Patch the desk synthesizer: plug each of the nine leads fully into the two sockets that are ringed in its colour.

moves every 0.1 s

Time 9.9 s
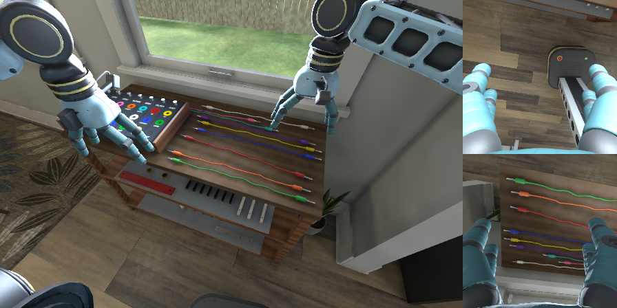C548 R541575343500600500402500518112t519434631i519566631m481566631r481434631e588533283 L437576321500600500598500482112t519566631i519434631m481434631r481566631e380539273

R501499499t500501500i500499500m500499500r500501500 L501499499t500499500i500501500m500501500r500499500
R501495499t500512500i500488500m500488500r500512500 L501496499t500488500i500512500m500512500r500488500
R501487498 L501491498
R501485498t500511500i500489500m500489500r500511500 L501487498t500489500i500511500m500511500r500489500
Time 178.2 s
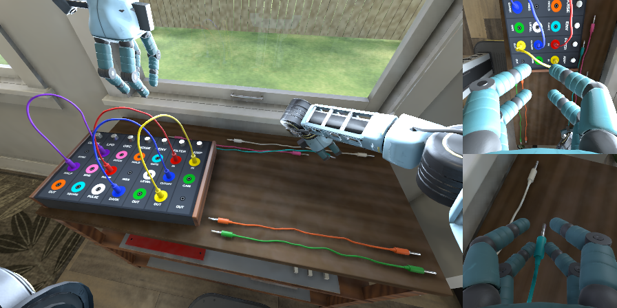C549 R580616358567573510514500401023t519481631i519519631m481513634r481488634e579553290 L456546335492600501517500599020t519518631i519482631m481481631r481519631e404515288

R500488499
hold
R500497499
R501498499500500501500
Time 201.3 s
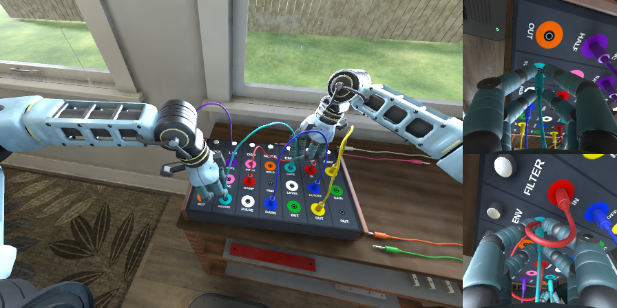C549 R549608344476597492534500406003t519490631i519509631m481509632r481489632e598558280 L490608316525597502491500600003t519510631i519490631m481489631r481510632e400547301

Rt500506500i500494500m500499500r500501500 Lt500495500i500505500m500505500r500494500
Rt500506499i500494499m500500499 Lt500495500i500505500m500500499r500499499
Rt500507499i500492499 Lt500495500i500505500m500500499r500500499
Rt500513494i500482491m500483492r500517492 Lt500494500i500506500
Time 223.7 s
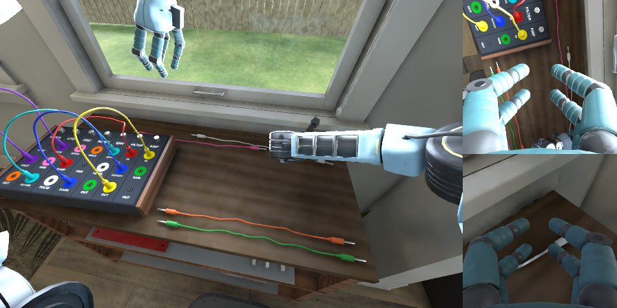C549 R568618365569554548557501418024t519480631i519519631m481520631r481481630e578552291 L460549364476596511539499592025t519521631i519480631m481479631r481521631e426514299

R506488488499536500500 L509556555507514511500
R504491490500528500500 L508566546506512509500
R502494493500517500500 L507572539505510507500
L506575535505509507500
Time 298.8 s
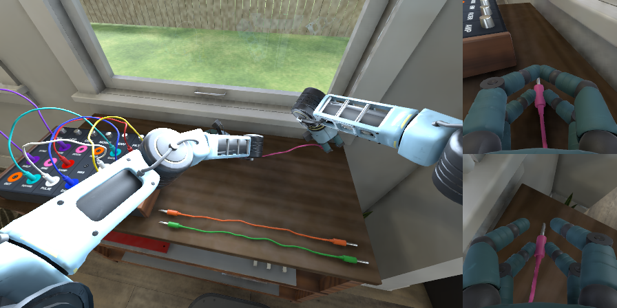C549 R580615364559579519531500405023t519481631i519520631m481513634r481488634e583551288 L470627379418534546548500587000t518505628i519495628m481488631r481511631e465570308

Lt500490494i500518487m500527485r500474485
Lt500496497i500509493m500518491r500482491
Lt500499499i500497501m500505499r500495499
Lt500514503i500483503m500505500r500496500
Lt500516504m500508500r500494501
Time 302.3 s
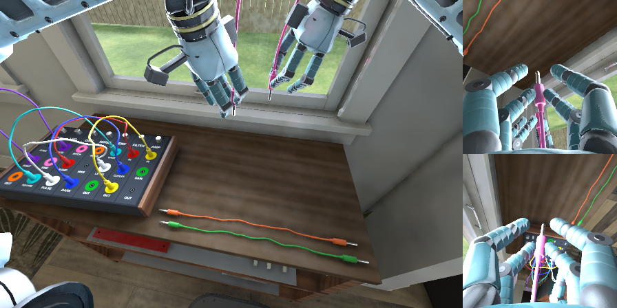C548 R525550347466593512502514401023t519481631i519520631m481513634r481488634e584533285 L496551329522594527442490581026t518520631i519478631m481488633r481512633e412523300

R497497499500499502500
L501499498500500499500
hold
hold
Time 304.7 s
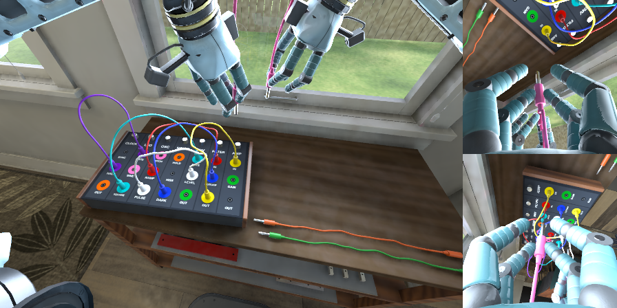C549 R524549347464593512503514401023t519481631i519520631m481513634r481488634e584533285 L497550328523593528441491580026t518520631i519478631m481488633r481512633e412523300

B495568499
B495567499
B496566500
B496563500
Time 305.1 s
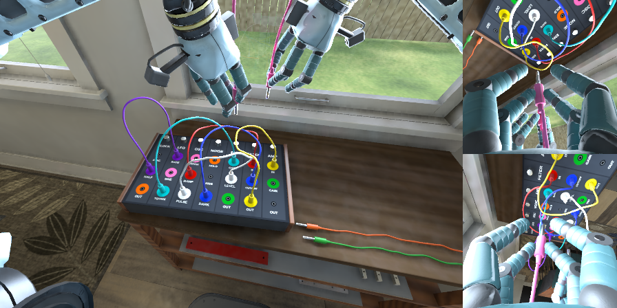C548 R524549347464593512503514401023t519481631i519520631m481513634r481488634e584533285 L497550328523593528441491580026t518520631i519478631m481488633r481512633e412523300

B496560500
B496557500
B496553500
B496548500
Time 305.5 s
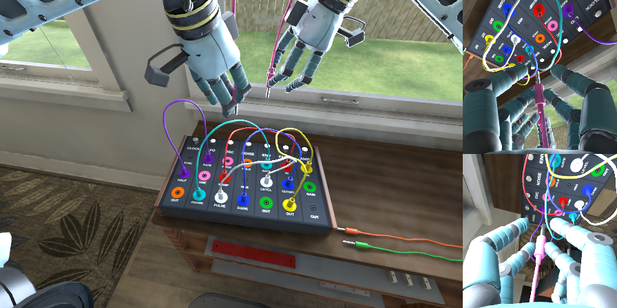C549 R524549347464593512503514401023t519481631i519520631m481513634r481488634e585533284 L497550328524593528441491580026t518520631i519478631m481488633r481512633e413523300

B497543500
B498537500
B498531500
B498525500
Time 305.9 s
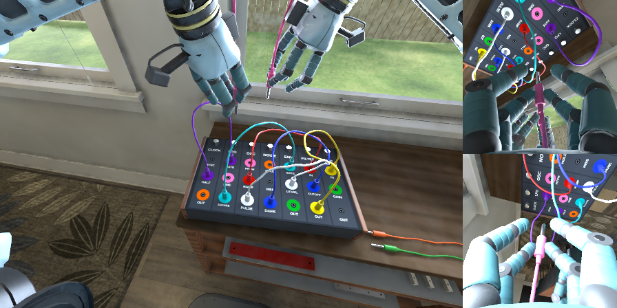C549 R524549347464593512503514401023t519481631i519520631m481513634r481488634e585533284 L497550328524593527441491580026t518520631i519478631m481488633r481512633e413523300

B498518500
B499511500
B500505500
hold
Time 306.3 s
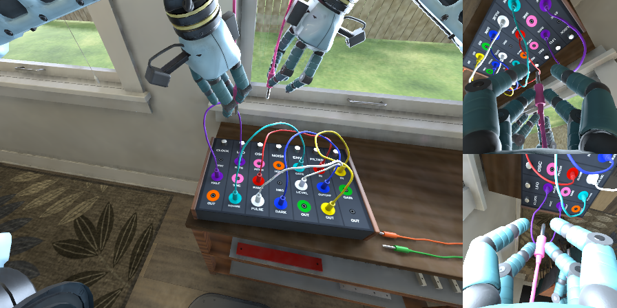C548 R525549347464593512503514401023t519481631i519520631m481513634r481488634e585533285 L497550328524593528441491580026t518520631i519478631m481488633r481512633e413523300

hold
hold
hold
hold
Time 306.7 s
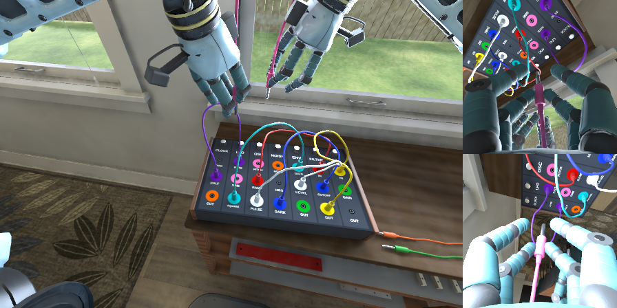C549 R524549347464593512503514401023t519481631i519520631m481513634r481488634e584533284 L496550328523593528441491580026t518520631i519478631m481488633r481512633e412523300

hold
hold
R507508503 L499510500
R513518507 L497522502
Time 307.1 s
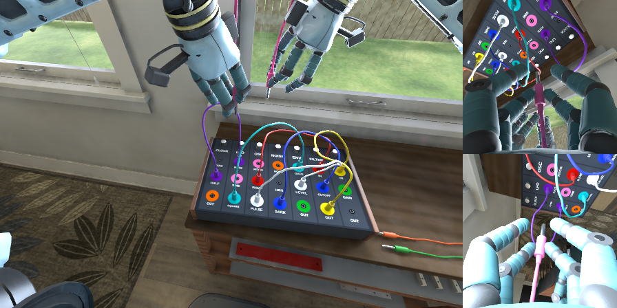C549 R525550347464593512503514401023t519481631i519520631m481513634r481488634e584533285 L496551328523593528441491580026t518520631i519478631m481488633r481512633e412523300

R519532511 L495539503
R521545513 L495552504
R516556509500500499500 L496562502
R509564504 L497567500
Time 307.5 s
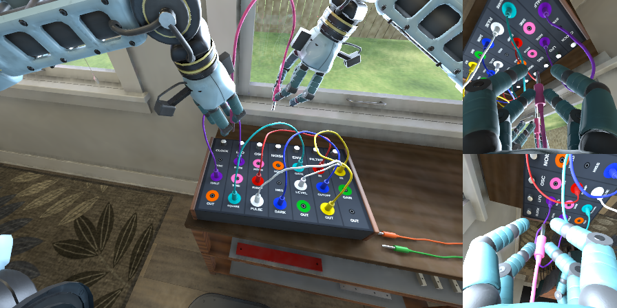C549 R530563351464593512503514401023t519481631i519520631m481513634r481488634e589540284 L495566330523593528441491580026t518520631i519478631m481488633r481512633e408530301

R503568500 L499568499
R501570499 L499566498e496522505
R499569498 L502559497
R498566496 L503551495
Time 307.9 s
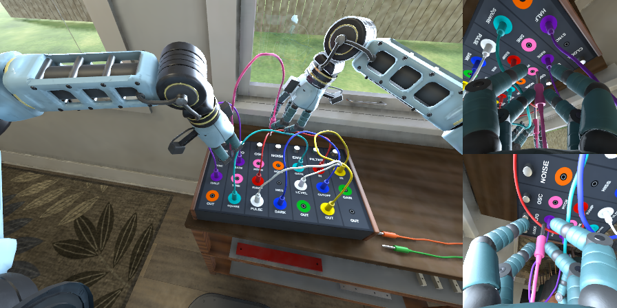C549 R531585351465593512503514401023t519481631i519520631m481513634r481488634e594550283 L495587330523593528441491580026t518520631i519478631m481488633r481512633e406537303

R492555492 L505544494
R487543488 L505538494
R483531485 L506533495
R484524486 L505528495
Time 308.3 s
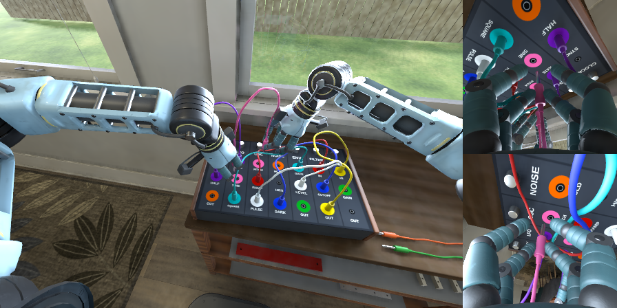C549 R528601349465593512503514401023t519481631i519520631m481513634r481488634e595557282 L496601329523593528441491580026t518520631i519478631m481488633r481512633e408542305

R489515490 L503519497
R494507494 L501510498
hold
R499500498
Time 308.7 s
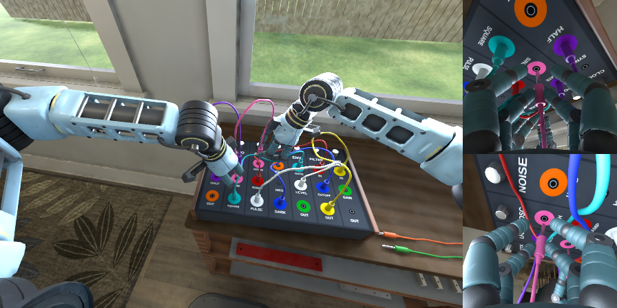C549 R525605346465593512503514401023t519481631i519520631m481513634r481488634e595559282 L497606328524593527441491580026t518520631i519478631m481488633r481512633e409544306

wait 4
L501499499
hold
hold
L501500499
hold
hold
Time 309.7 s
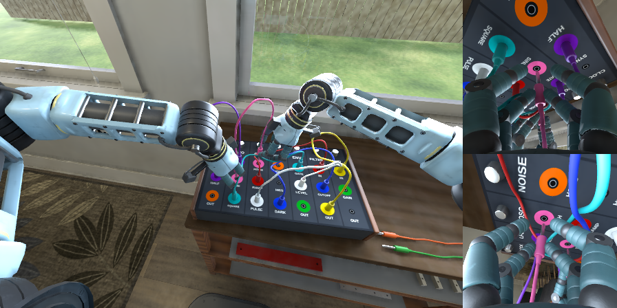C549 R525605346465593512503514401023t519481631i519520631m481513634r481488634e595559282 L498606328524593527441491580026t518520631i519478631m481488633r481512633e409544306

R501504499 L502504500
R501508500500500499500 L503507501500500501500
R501511500 L503510501
R501510500 L502510500
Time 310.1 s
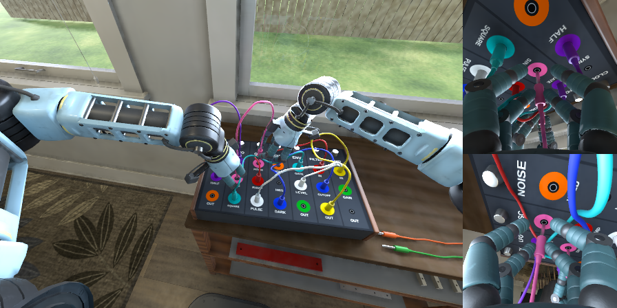C549 R525608347466593512503514401023t519481631i519520631m481513634r481488634e595560283 L498608329523593527441491580026t518520631i519478631m481488633r481512633e410545307

R500507499 L501508500
hold
hold
R500500499
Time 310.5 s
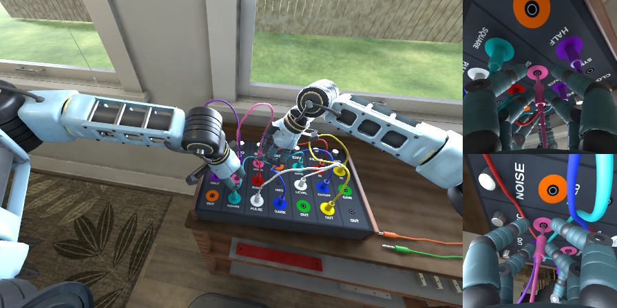C548 R525609347466593512503514401023t519481631i519520631m481513634r481488634e595560283 L499610329523594527441491580026t518520631i519478631m481488633r481512633e411546307

hold
hold
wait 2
R500500499 L500501499
R500504499 L500504499
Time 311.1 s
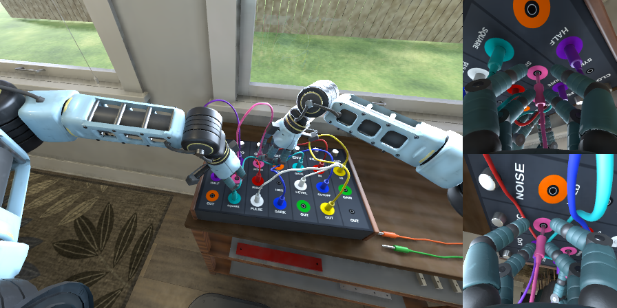C548 R525609347466593512503514401023t519481631i519520631m481513634r481488634e595560283 L499610329523594527441491580026t518520631i519478631m481488633r481512633e411546307

R500508499 L500508499
R500511499 L500512499
R500511499 L500513499
R500509499m500496496r500503496 L500511499500500500500e502502501
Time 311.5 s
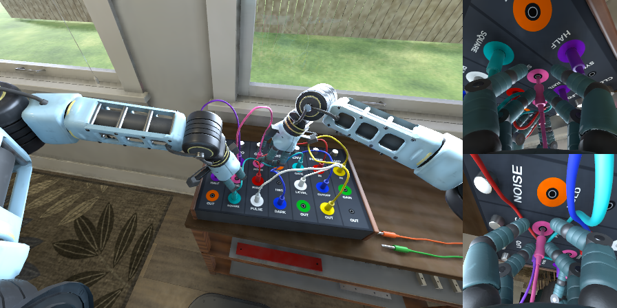C548 R525611347465593512503514401023t519481631i519520631m481513634r481488634e595562283 L499612329523593527441491580025t518520631i519479631m481488632r481512633e411547308

Rm500497497r500501497 Li500503501m500504498r500496497
Rm500498496 L501507500m500507496r500493495
R501503500m500494495r500506495 Li500500502m500509495r500492495
Rm500491495r500511494 Li500498502m500511494r500489494
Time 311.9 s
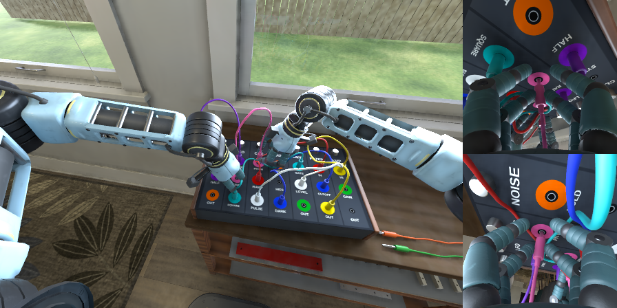C548 R525612347465593512503514401023t519481631i519520631m481513631r481486631e595562283 L499612329523594526441492580020t518519631i519483631m481488631r481513631e411546308

Rm500488495r500514494 Li500495502m500513493r500486494
Lt501501500i500493501m500515493r500483493
hold
Rm500495502r500506501
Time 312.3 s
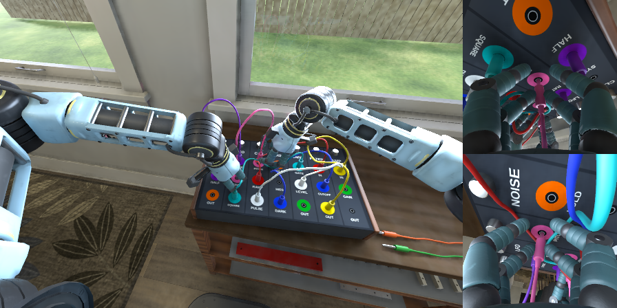C548 R525613347466593512503514401023t519481631i519520631m481512630r481487630e595562283 L499612329523594526441492580021t519519631i519481632m481488631r481512631e411546308

Rt500502500i500498500m500505501r500495501 Lt500498500i500502499m500495500r500505500
Ri500497500m500506500r500494500 Li500503499m500494501r500506501
R500500500500500499500m500507499r500494499 L501503500500499500500t499497501m500494501
R499492500497499497500m500504500r500497500 L502496501497500501500m500495500r500504500
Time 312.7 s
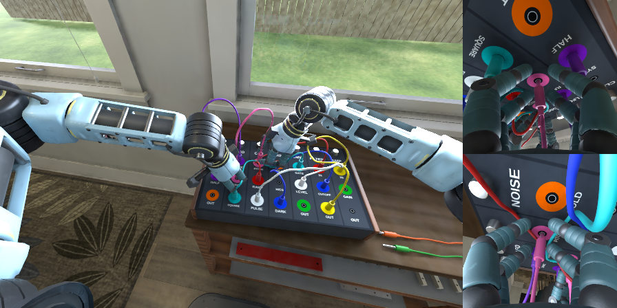C548 R525613347466593512503514401019t519482631i519517631m481517631r481482631e595562283 L498613329523594526441492580017t519517631i519484631m481484631r481517631e411546307

R498484500493497495500i500499501m500501500r500499500 L502489501494501501500m500496500r500501500
R497479500490496493500i500500501m500499500r500501500 L503482501492502501500r500499500
R497478500489496493500 L503479501491502501500m500499500r500499500
R498484499 L502483500493502501500t500501500
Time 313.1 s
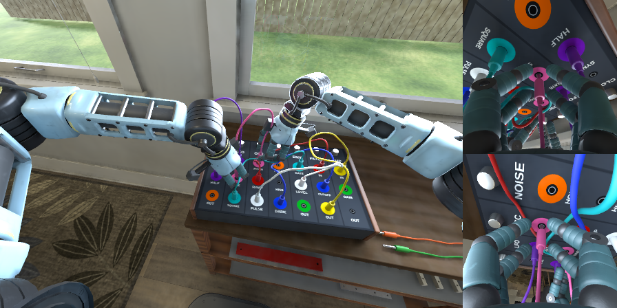C549 R525607347472596502507504400018t519482631i519516631m481518631r481482631e589558286 L499609329522596519442498581014t518515631i519484631m481481631r481517631e412545307

R499491499496499497500i500501500 Li500499500m500502500
Lt500502500m500503500
hold
Ri500502500
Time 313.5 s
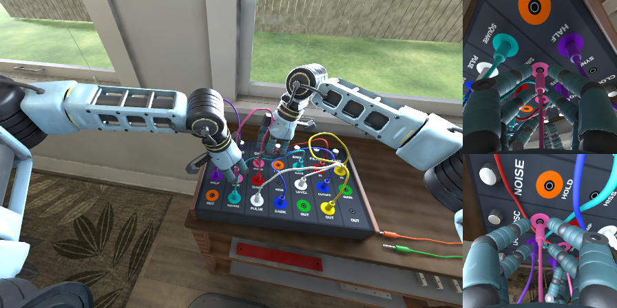C549 R524605347474597498508500400018t519482631i519517631m481518631r481482631e586557288 L499607329522597515443500582017t518517632i519484631m481483631r481517631e412544307

hold
hold
hold
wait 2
R501502499t500505500i500495500m500495500r500505500 Lt500494500i500505500m500505500r500494500
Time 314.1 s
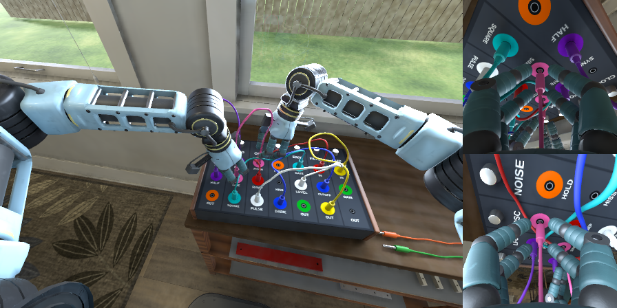C549 R524605347474597498508500400019t519482631i519518631m481518631r481482631e586557288 L499607329522597515443500582017t518517632i519483631m481483631r481517631e412544307

R502505499 L500500500
Rt500505500i500495500m500495500r500505500 Lt500494500i500505500m500505500r500494500
Rt500505500i500495500m500495500r500505500 Lt500494500i500505500m500505500r500494500
Rt500505500i500495500m500495500r500505500 Lt500494500i500505500m500505500r500494500
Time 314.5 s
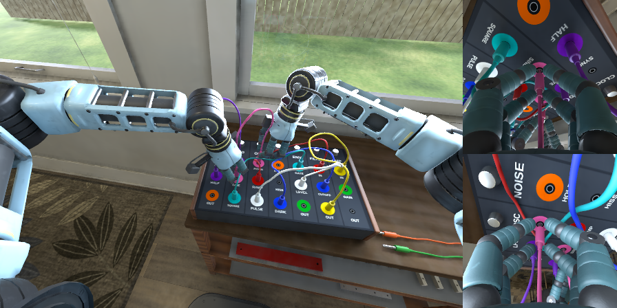C549 R525607347474597498508500400008t519488631i519512631m481513631r481487631e586557287 L499607329522597515443500582005t518510632i519489631m481489631r481511631e412544307

R500501498t500505500i500495500m500495500r500505500 L500500499t500494500i500505500m500505500r500494500
R500504498t500505500i500495500m500495500r500505500 L500504499t500494499i500505500m500500499r500499499
R501508499t500505500i500495500m500500499r500500499 L500508499t500494499i500505500m500500499
R501512499t500505500i500495500m500500499 L500512499i500506500
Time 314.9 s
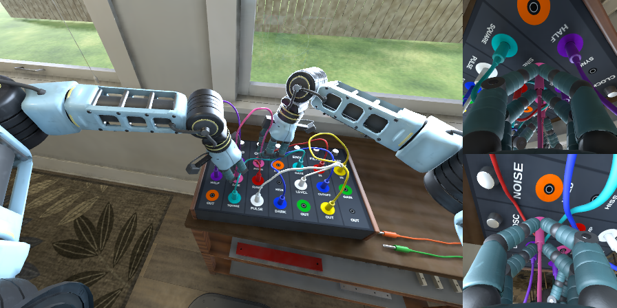C548 R525607347474597498508500400000t519494631i519508632m481510632r481490632e586558288 L499607330522596515443500582000t518505632i519492632m481489631r481509632e412545308

R501515500t500506499i500494499r500500499 L500514499i500507499
R500516499t500506499i500493499 L499516499t500497499i500505498r500499500
R500517500t500507496i500489494m500492497r500509497 L499517499t500492496i500512494m500508497r500491497
R501515500t500507496i500488494 L499516499
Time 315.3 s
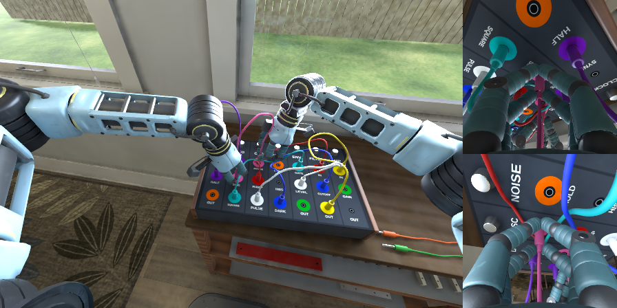C548 R525611348473596499508501400000t519496632i519507633m481510630r481490630e586560288 L499610330523596516443500582000t518505632i519493633m481489630r481509630e412546309

Rt500507496i500488494
Rm500492498
hold
hold
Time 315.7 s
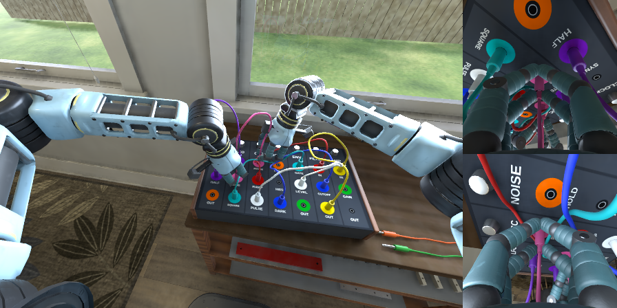C548 R525611347473596498508501400000t519495632i519507632m481509630r481490630e586560288 L499611330523596516443500582000t518504632i519493632m481490630r481509630e412547309

hold
hold
R501506499 L499506498
R500503499t500505498i500491496m500494498r500507498 L500503499t500495497i500509496m500506498r500494498
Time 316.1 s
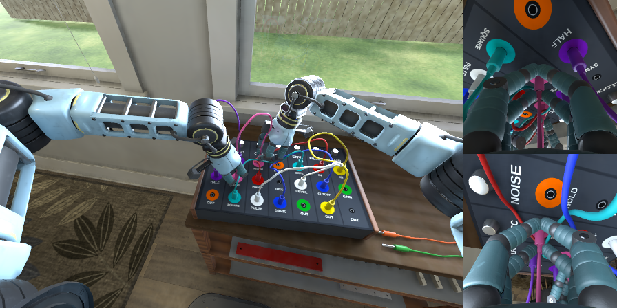C548 R525611347473596498508501400000t519495632i519507632m481509630r481490630e586560288 L499611330523596516443500582000t518504632i519493632m481490630r481509630e412547309

R499500499t500497499i500500498m500500499r500501500 L500500499t500503498i500501497m500501499r500500499
Rt500489500i500508499m500506501r500494501 Lt500511499i500492498m500495500r500507500
R499500499t500488500i500511499m500508501r500493501 L500500499t500513500i500490499m500493501r500508501
Rm500508501r500492501 Lt500513500m500492501r500509501
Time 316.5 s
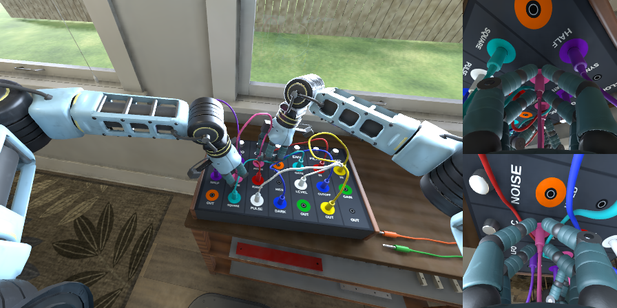C548 R524611347474596498508500400009t519487631i519512631m481513631r481487631e586559287 L499611329522596515443500582008t518512631i519488631m481486630r481513630e412547308

R499498498i500508500m500507501r500494500 L500498499t500510500m500494501
R500493498i500505500m500503500r500498500 L499493499i500497500m500498500r500502500
R500488499i500504500m500501500 L499487499t501505500
R500484499m500499500 L499483499i500498500m500501500
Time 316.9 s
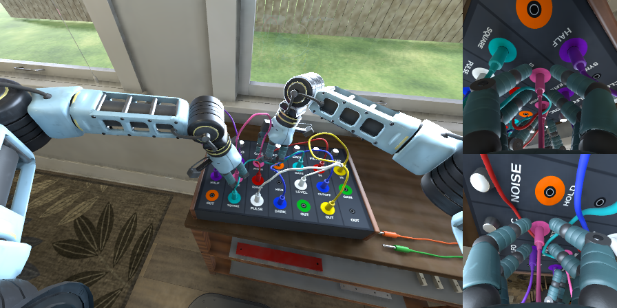C549 R524610347474597498508500400020t519483632i519519631m481519631r481482631e586559287 L499610329522597515443500582021t518520630i519483631m481482631r481518631e412546308

R500484499 L499483498
R500488499i500501500 L500488498t500500501i500500501
Lt500497500
R500497499i500499500 L500497499t499496500i500501500
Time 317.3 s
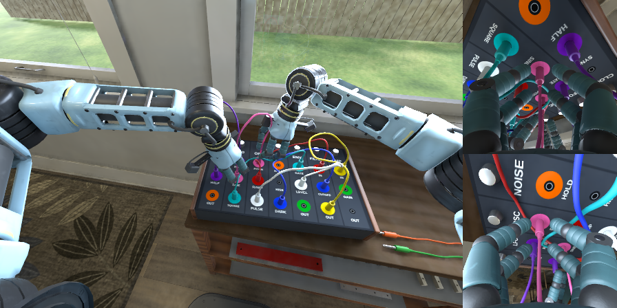C549 R524606347474597498508500400021t519483632i519520631m481518631r481482631e586557288 L499605329522597515443500582023t519521631i519482631m481483631r481518631e412544307

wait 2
Ri500499501
hold
Rt500499500 Li500499500m500499500r500501500
R500492499i500501500m500501500r500499500 L501492499500500501500
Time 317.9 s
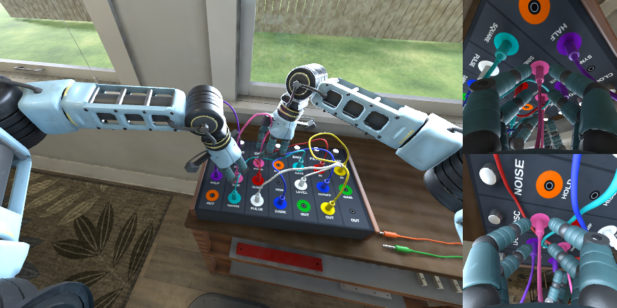C549 R524605347474597498508500400019t519482632i519518631m481518631r481482631e586557287 L499605329521597515443500582019t518518631i519483631m481482631r481518631e412544307

R500480499500500499500 L501480499e504489500
R500461499501500495500 L501461500497500504500i500499500e508479500
R499442498501500490500 L501443500494500508500
R499437498501500488500 L501438499493500510500
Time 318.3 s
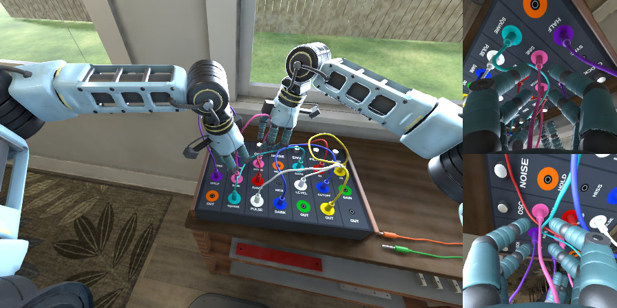C549 R524593347480598499508500400021t519482632i519519631m481519631r481481631e584552288 L499593329516598511443500582020t518518631i519482631m481482631r481519631e414539307

R499444498501500488500 L501444498493500510500
R499462498 L501461498
R499479498500500495500 L501478499
hold
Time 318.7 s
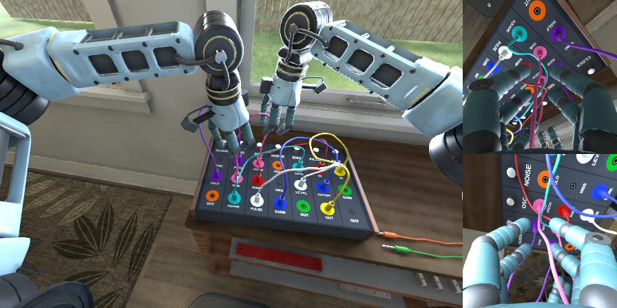C549 R524581347489599499508500400021t519482632i519519631m481519631r481481631e579543289 L499581329509599506443500582020t518518631i519481631m481482631r481519631e419533308

hold
hold
hold
R500488499 L500488499
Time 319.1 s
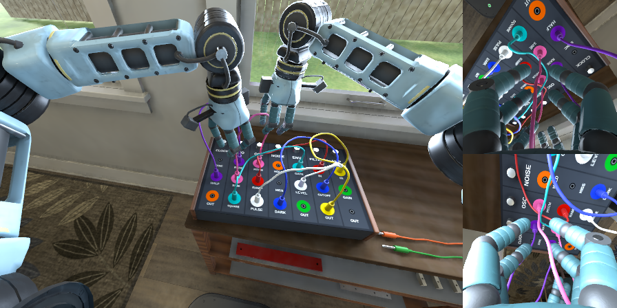C549 R524581346490599499508500400021t519482632i519519631m481519631r481481631e578542289 L499580329509599506443500582020t518518631i519481631m481482631r481519631e420533307

R500474499 L500474499
R500458499 L500458499
R500447498 L500447498
R500441498 L500441498
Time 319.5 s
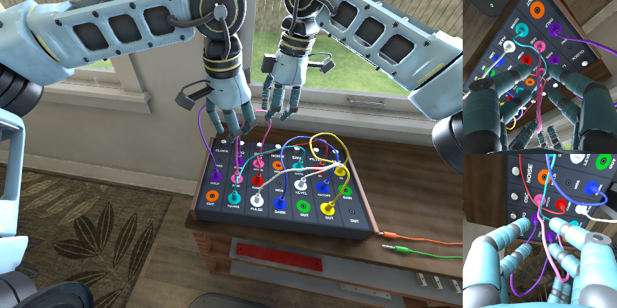C549 R524567347490599499508500400021t519482632i519519631m481519631r481481631e575537289 L499567329509599506443500582020t518518631i519481631m481482631r481519631e421529306

R501439498 L501439498
R500446498e473469494 L501446498
R500456498e475472493 L500456498
R500471498e482481494 L500472499
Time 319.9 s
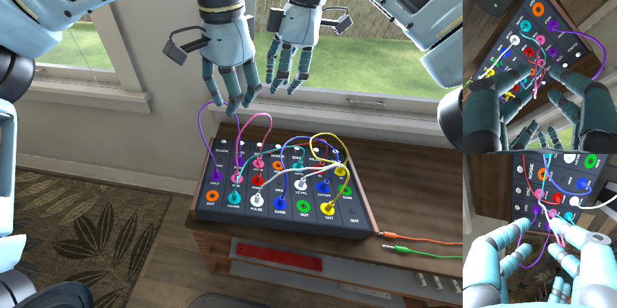C549 R524551347489599499508500400021t519482632i519519631m481519631r481481631e568527287 L499550329509599506443500582020t518518631i519481631m481482631r481519631e425522304

Re490490497 L500485499
hold
hold
hold
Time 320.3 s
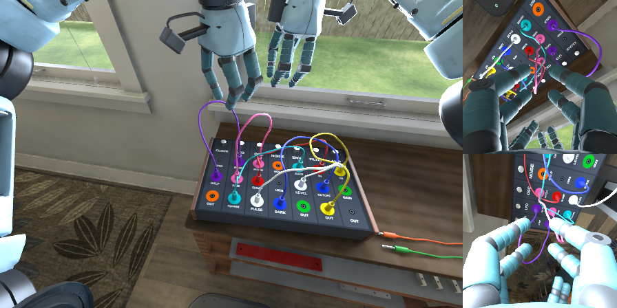C549 R524548347490599499508500400021t519482632i519519631m481519631r481481631e565525286 L499548329509599506443500582020t518518631i519481631m481482631r481519631e426521304

hold
hold
hold
B500497500
B499492500
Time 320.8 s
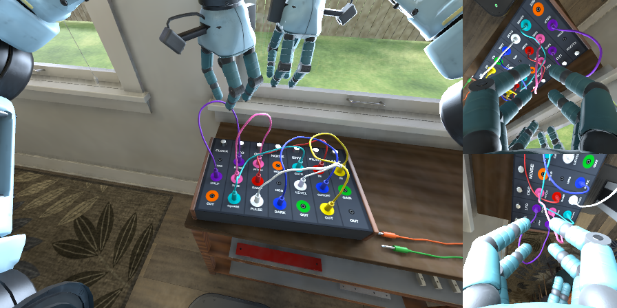C549 R524548347490599499508500400021t519482632i519519631m481519631r481481631e566525286 L499548329509599506443500582020t518518631i519481631m481482631r481519631e426521304

B498485500
L503499497500500501500 B497478500
B497470500
L503499498 B496464500
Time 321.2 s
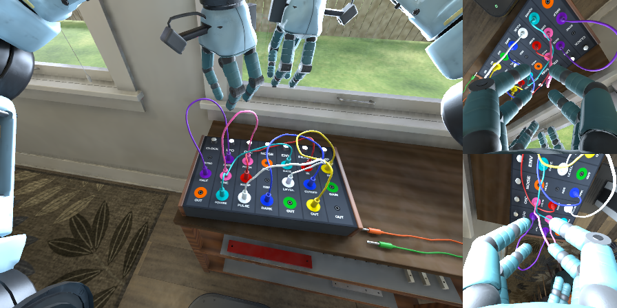C549 R525548346490599499508500400021t519482632i519519631m481519631r481481631e565525287 L499548329509599506443500582020t518518631i519481631m481482631r481519631e425520304

B495458500
B494453500
B494448500
B494444500
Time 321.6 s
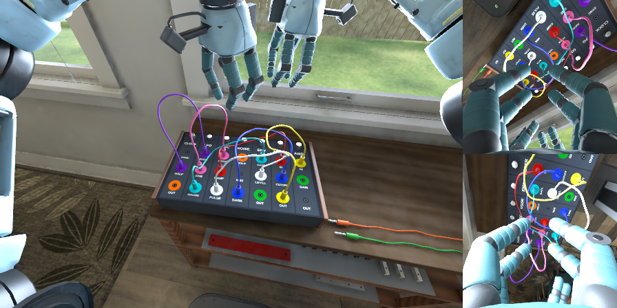C549 R525548347490599499508500400021t519482632i519519631m481519631r481481631e563525287 L499548329509599506443500582020t518518631i519481631m481482631r481519631e424520304

B493440499
B492436499
B492433500
B492431500
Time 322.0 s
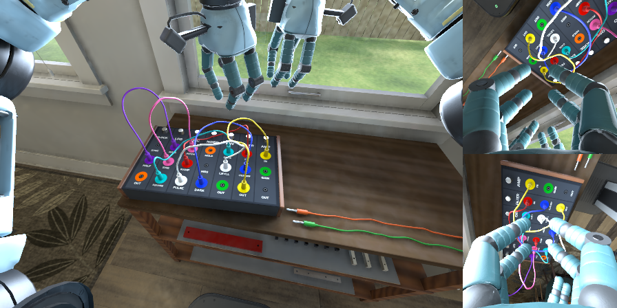C549 R524548347490599499508500400021t519482632i519519631m481519631r481481631e562525288 L499548329509599506443500582020t518518631i519481631m481482631r481519631e423520305

B492429500
B492428500
B492429500
B492430500
